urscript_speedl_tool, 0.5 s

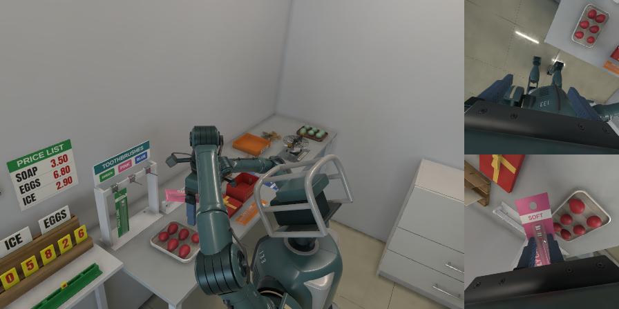R -68 834 1092, -40 88 26, 26 38 -89, 23. L -37 565 687, 1 100 0, 39 0 92, 110. Base. Camera 1040, 4 50 87, 100 -8 0

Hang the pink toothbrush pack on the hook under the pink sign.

speedl(in_tool([-0.064, -0.015, -0.030, 0.50, -0.18, -1.05]), a=5) # right
rq_move(207) # right
speedl(in_tool([0.000, 0.000, 0.000, 0.00, 0.00, 0.00]), a=5) # left
rq_move(0) # left
set_base([0.000, 0.000, 0.000])
